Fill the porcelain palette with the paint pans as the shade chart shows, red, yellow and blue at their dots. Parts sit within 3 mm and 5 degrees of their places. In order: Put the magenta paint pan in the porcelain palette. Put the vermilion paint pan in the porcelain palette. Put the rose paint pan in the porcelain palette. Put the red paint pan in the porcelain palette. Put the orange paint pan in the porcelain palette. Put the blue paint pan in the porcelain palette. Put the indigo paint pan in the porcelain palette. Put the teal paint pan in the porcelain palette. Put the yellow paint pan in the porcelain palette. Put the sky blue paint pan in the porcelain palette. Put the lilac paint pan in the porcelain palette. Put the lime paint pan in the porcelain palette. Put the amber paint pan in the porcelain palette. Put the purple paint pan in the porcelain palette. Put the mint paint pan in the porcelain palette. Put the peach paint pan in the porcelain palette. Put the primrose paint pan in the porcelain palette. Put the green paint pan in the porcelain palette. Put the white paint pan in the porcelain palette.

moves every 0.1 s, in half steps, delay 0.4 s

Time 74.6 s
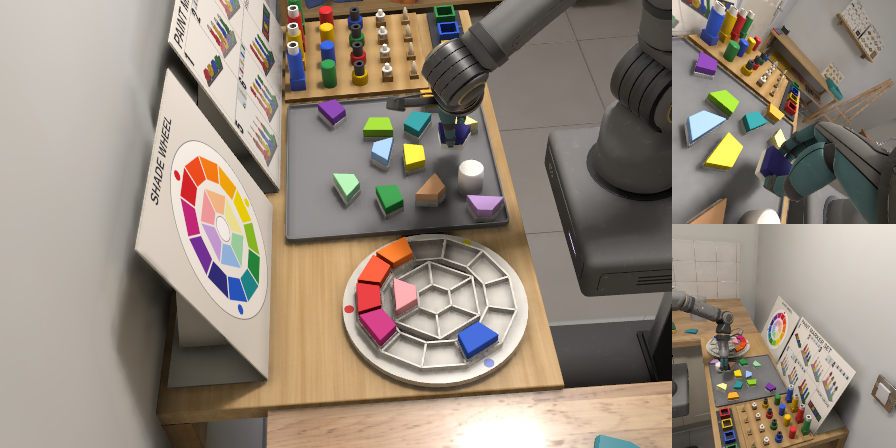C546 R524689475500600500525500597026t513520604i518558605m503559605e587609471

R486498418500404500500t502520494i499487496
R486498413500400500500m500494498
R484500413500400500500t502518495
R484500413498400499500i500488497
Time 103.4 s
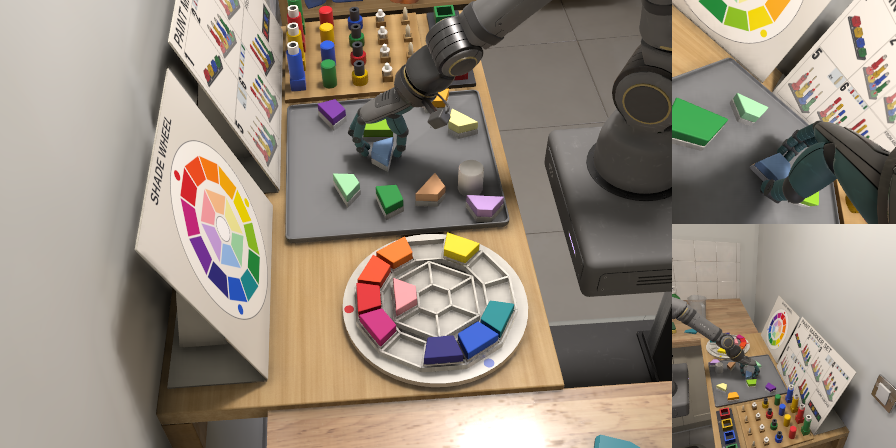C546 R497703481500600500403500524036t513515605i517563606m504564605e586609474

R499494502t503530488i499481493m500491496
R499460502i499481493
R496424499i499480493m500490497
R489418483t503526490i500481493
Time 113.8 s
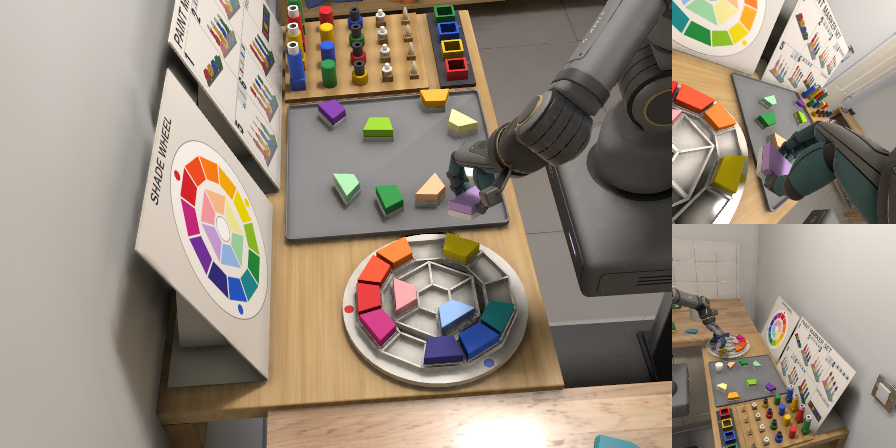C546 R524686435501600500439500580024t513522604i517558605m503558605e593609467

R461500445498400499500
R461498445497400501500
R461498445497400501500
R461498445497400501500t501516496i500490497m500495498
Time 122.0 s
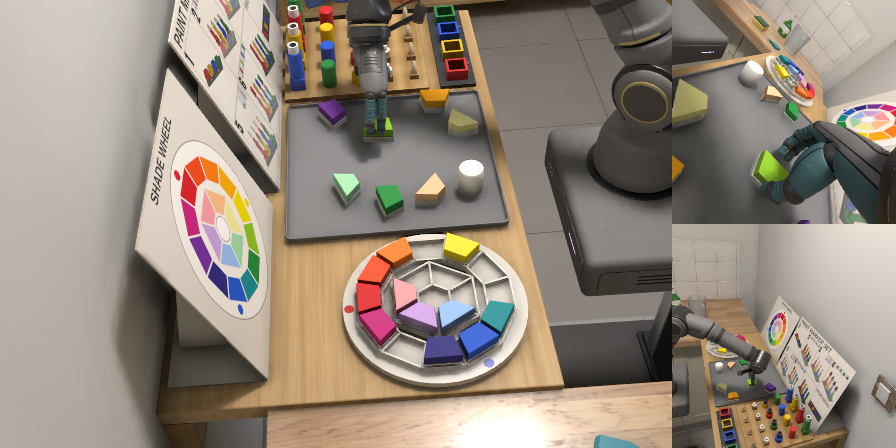C546 R498700495500600500489500401039t513513605i517566605m503565605e563620495

hold
hold
Rt500506500i500495500m500495500
hold
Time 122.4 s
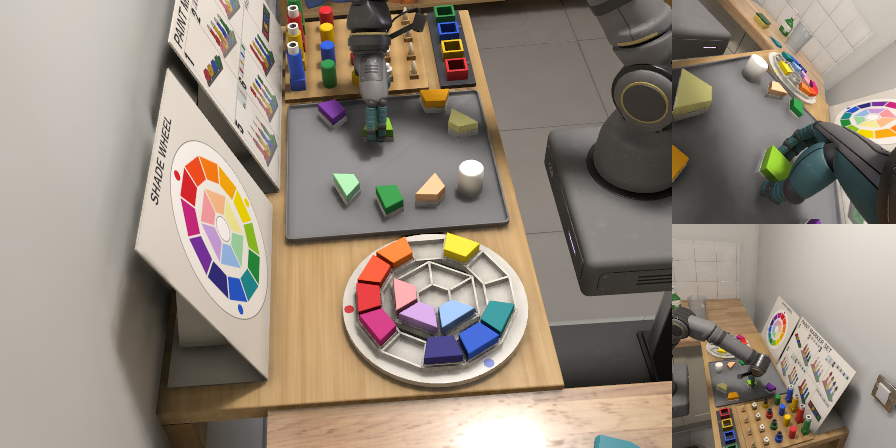C546 R498703495500600500489500401039t513513605i517566605m503565605e562621496

Rt500506500i500495500m500495500
Rt500504500i500495500m500495500
Rt501509498i500494499m500497499
Rt502522493i500487496m500493497
Rt503533487i500480493m501490496
Rt503530488i500481493
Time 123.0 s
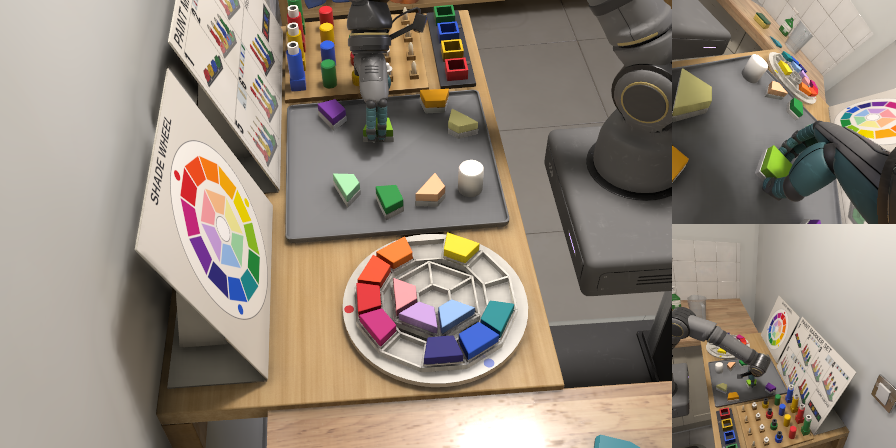C546 R498703495500600500489500401030t513518605i517561605m503561605e562621496

R500482500i499480493m501489496
R500450500t503528490i499481494
R502430494500496500500t502525491i499484495m500490497
R506430485500486500500t502521493i500486496m500492498
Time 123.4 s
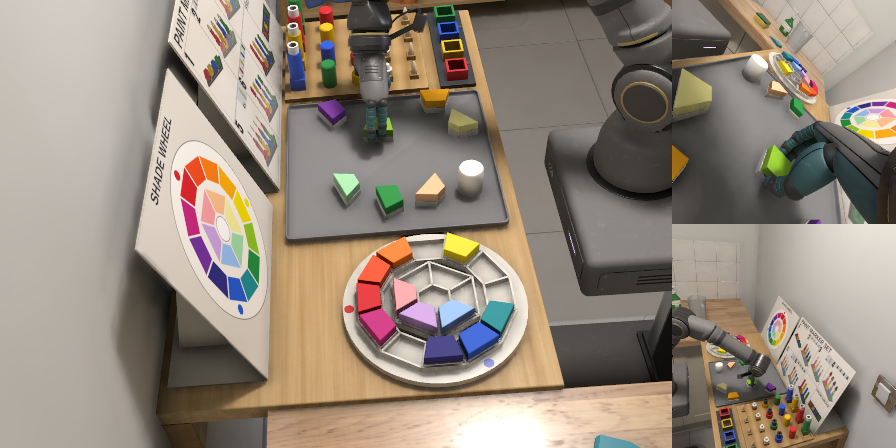C546 R498703495500600500489500401025t513521604i518559605m503559605e562621496

R513444466500470500500t501517495i499489497m500494498
R521458444500454500500t501514496i499491498m500495498
R529470423500436500500t501512497i499493498
R535482408500422500500t501511498i500493499m500496499
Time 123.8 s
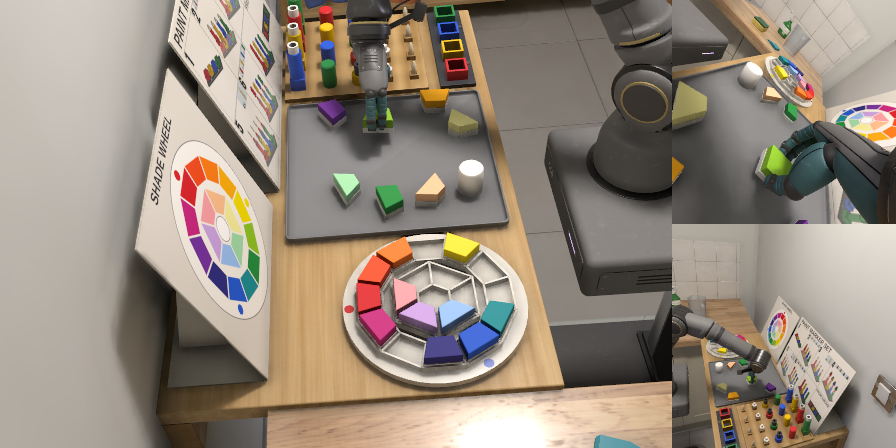C546 R498696495500600500489500401025t513521604i518558605m504559605e564620494

R540490400500414500500t501514497i500491498m500495499
R541496396501412498500t502520494i500488497m500493498
R542498394499410497500
R541500396499410497500i499487497m500492498
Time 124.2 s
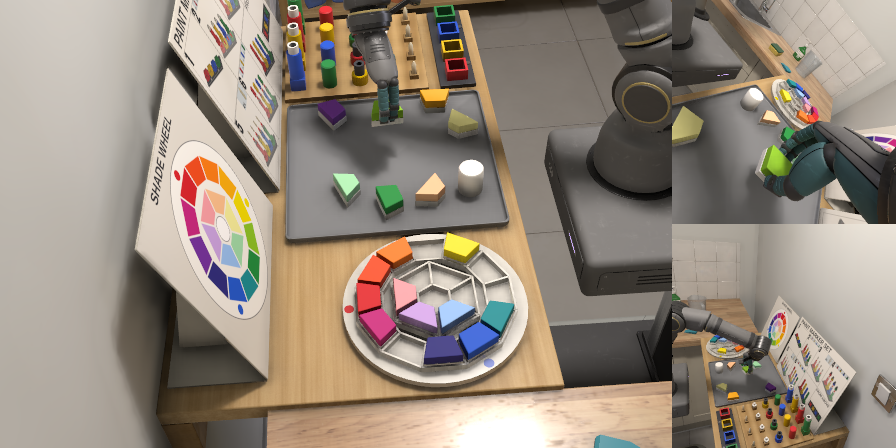C546 R501687486500600500514500401026t513520604i517559605m504559605e566617491

R541500396498410499500t502518495
R541500396500412500500
R542498394500412500500t501517495i500488497m500493498
R541498396500412500500t501515496i500490497m500494498
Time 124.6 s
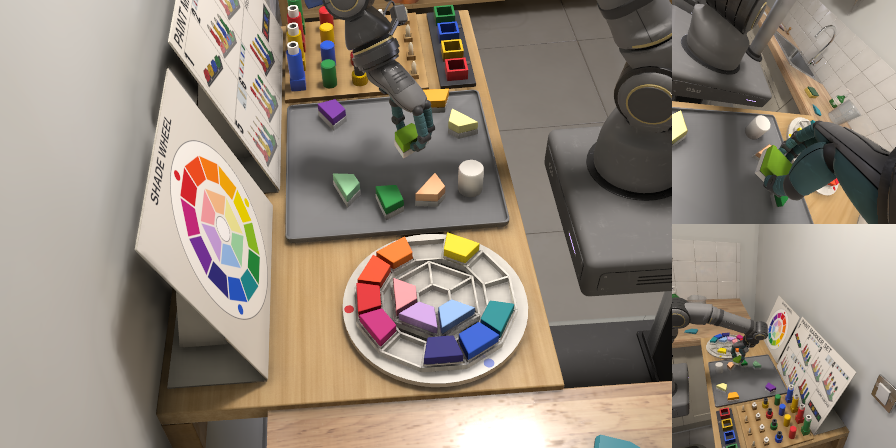C546 R509686468500600500564500423025t513521604i518559605m504559605e564617485

R541498396498410499500t500513497i500491498
R541500396498412499500t500512497i500492498m500495499
R539502403498418499500
R534506416500428500500
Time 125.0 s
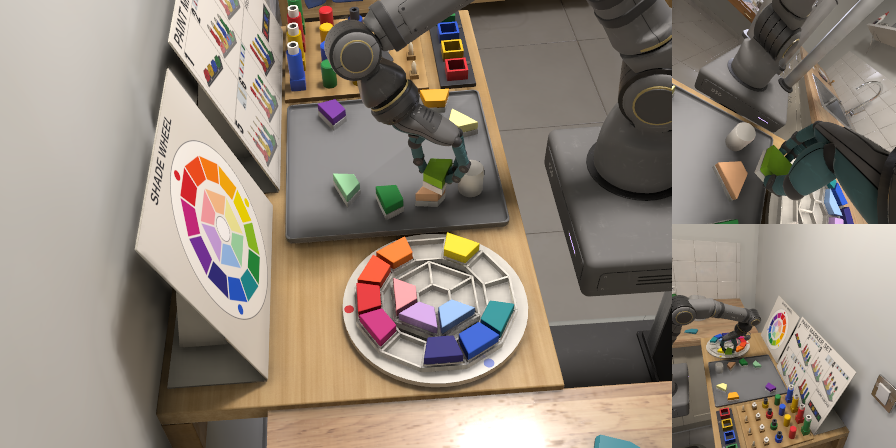C546 R515686452500600500592500462025t514521604i517559605m504559605e561617478

R526508437500444500500t501512497i499493498
R519512456500462500500
R509520476498478499500
R504532489t501515496i500491498
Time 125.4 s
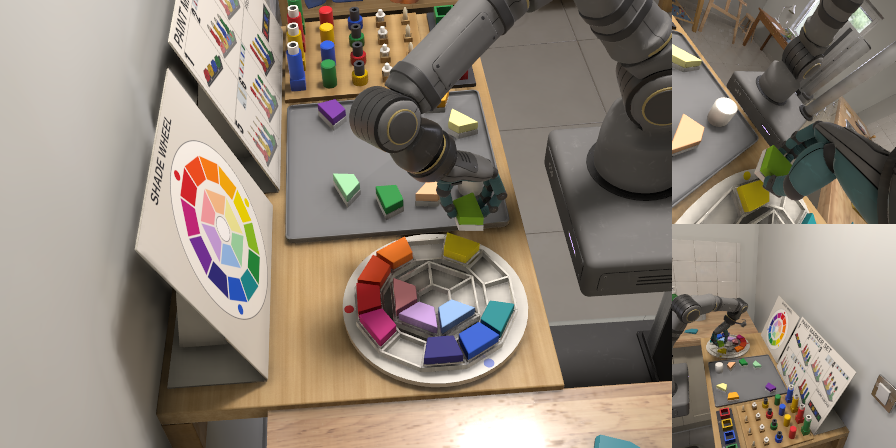C546 R524687430500600500597500523026t513520605i518559605m503559606e557620470

R500534500t501517496i500490498m500494498
Rt501518495i500489497
Rt501517495
R499500502t501516496i500490498
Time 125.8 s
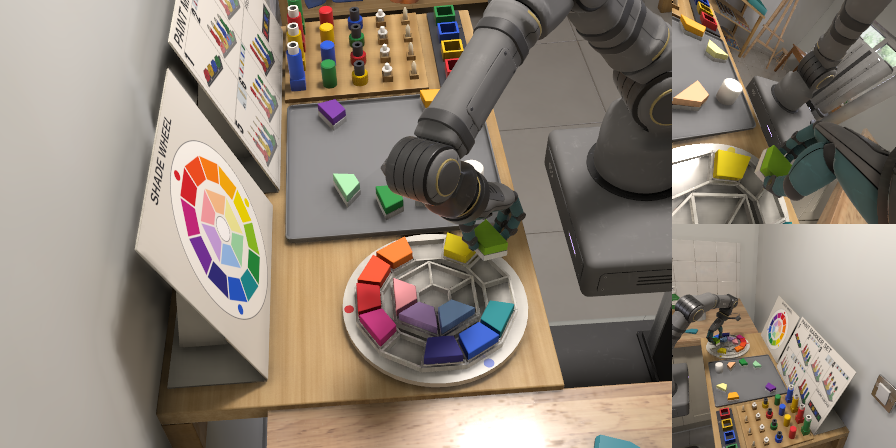C546 R528688421500600500588499548026t513520605i517559605m503559606e554623464

Rt501515496
hold
R499502502500498500500t500514497i499491498
R501508503500496500500t500513497
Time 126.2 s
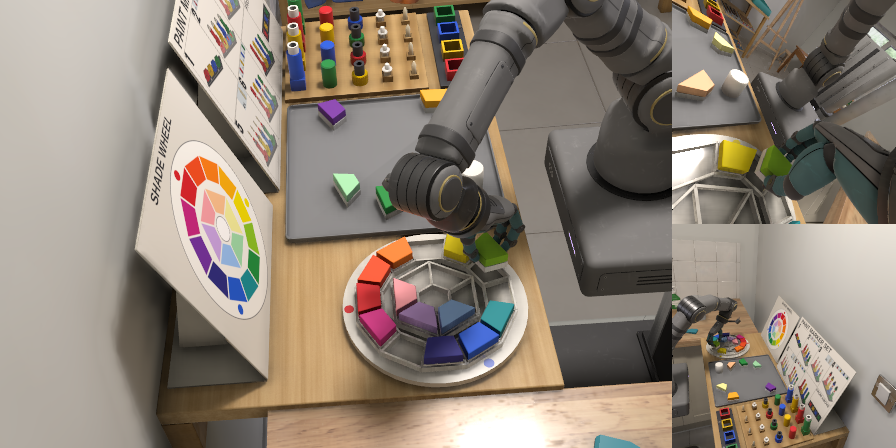C546 R528693420501600500586500550026t513520604i518558605m503559606e553624464

R501516503500494500500i500492498m501495498
R501522503t500512497i500493498
R499524502t500511497
R499524502t501512497
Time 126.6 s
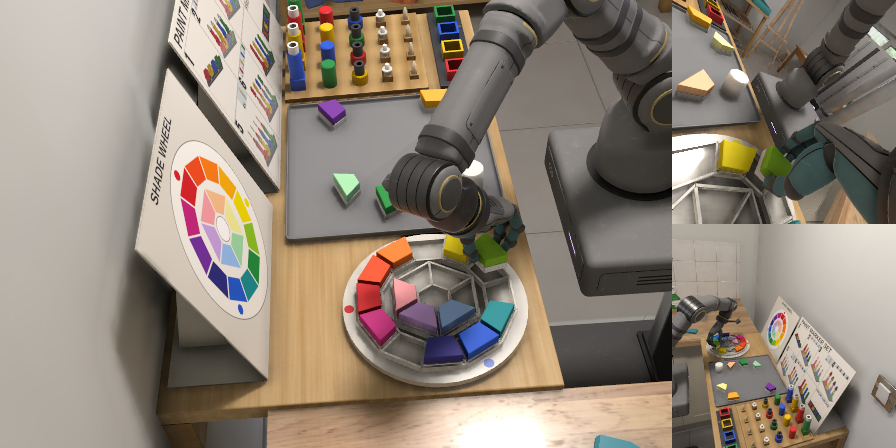C546 R528693420501600500586500551026t513520605i518559606m503559606e553624464

R499520502t501515496i500492498
R499516502t502520495i500489497m500493498
R499510502t501522494i499487497
Ri499487496m500492497
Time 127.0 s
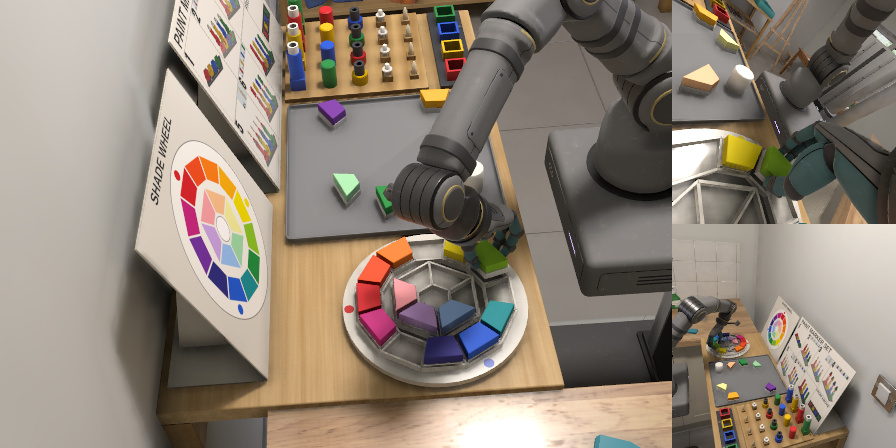C546 R528697420501600500585500553026t513520605i518558605m504559605e552625463

Rt501520494
Rt501517495i500489497m500493498
Rt501516496i500490498m500494498
Rt501515496i500491498
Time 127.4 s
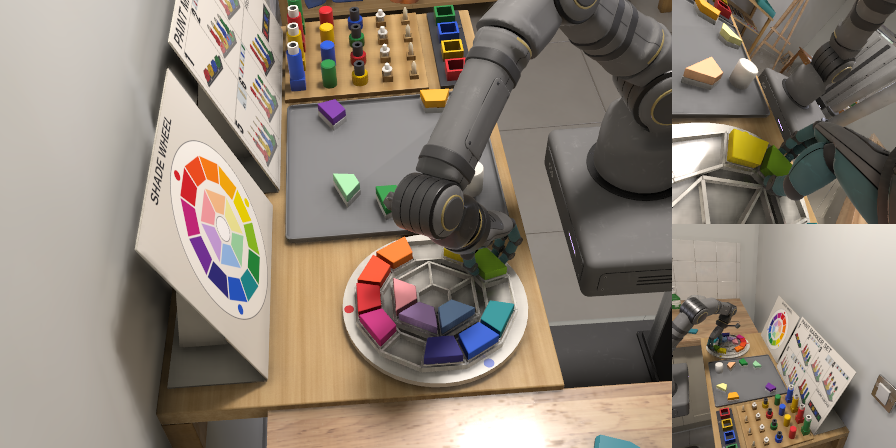C546 R528700420501600500585500553025t513520604i518558605m504559605e551626463

Rt501514496
Rt501513497i500492498m500495499
hold
Rt501514497i499491498
Rm500494498
hold
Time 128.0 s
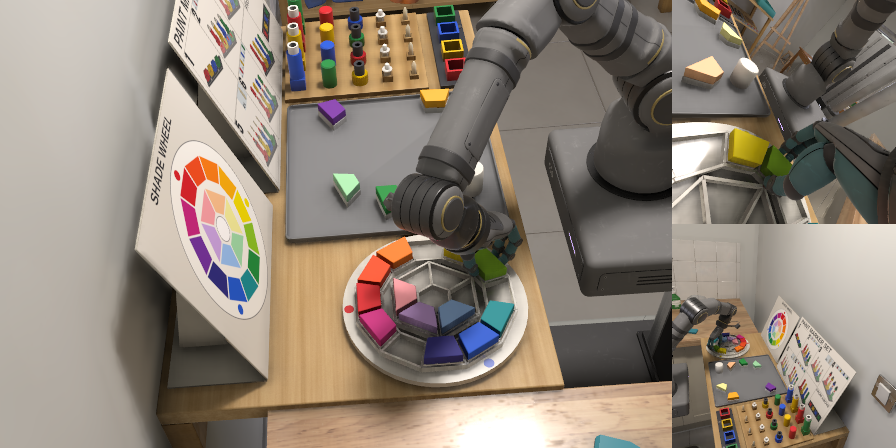C546 R528701420501600500585500553026t513520605i518559605m504559605e550626463

Rt501513497i500492498m500495498
hold
Rt500509498i500494499m500496499
Rt500503500i500498500m500499500
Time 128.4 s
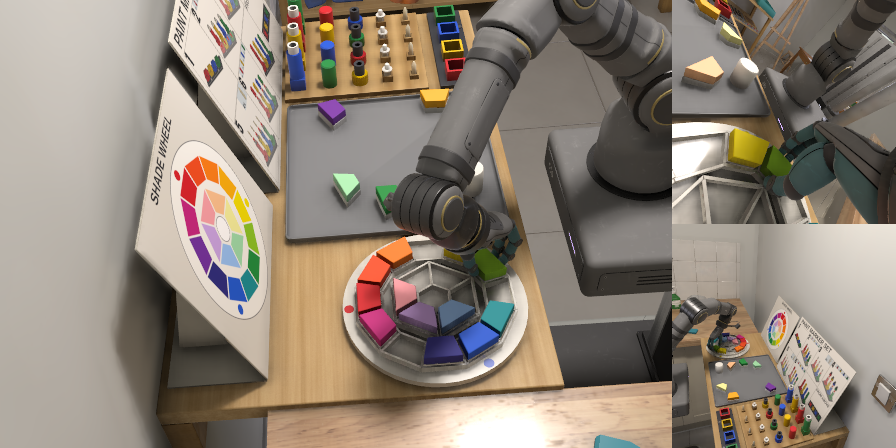C546 R528701421501600500585500553026t513520605i517559605m503559606e550626463

Rt500499500i500501500m500501500
Rt500499500i500501500m500501500
Rt500499500i500502500m500502500
Rt500498500i500503500m500503500
Rt500494500i500505500m500506500
Rt500495500
Rt500497500m500503500
hold
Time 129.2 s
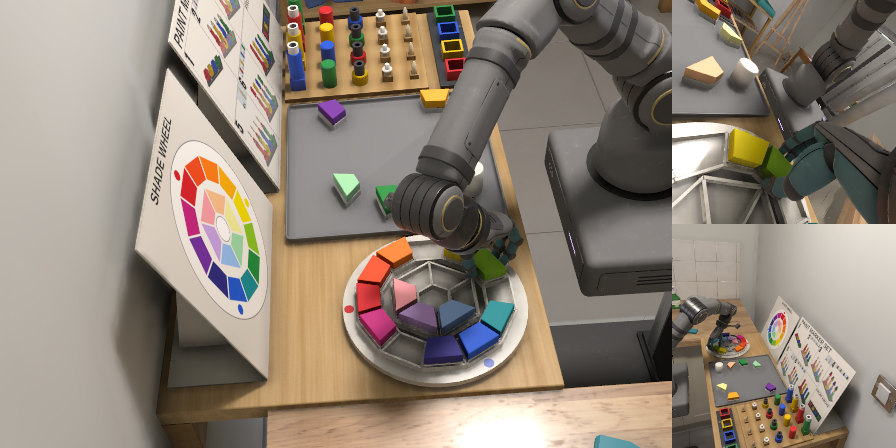C546 R528701420501600500585500553030t513518605i517560606m503560606e550626463

R500494504
R500466504
R500438506500502500500
R498434516500510500500
R498450533500524500500
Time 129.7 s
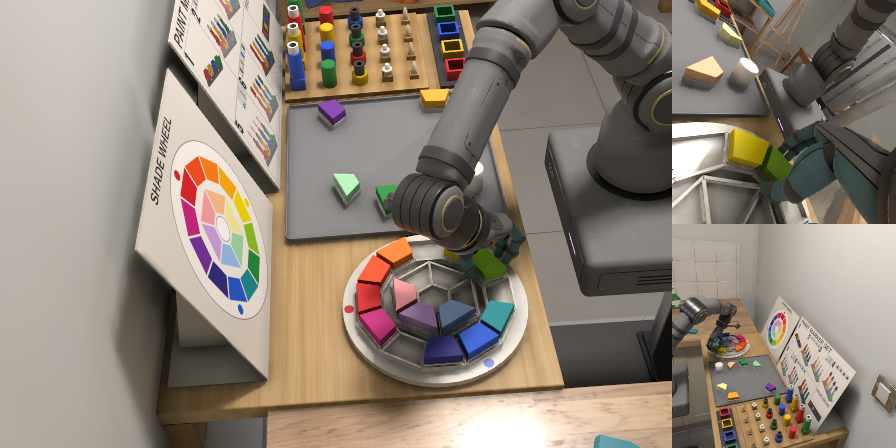C546 R528701420501600500585500553040t513513605i518565606m503566606e550626463

R495470564500544500500
R493482592500562500500
R492488619500580500500
R490492633500594500500
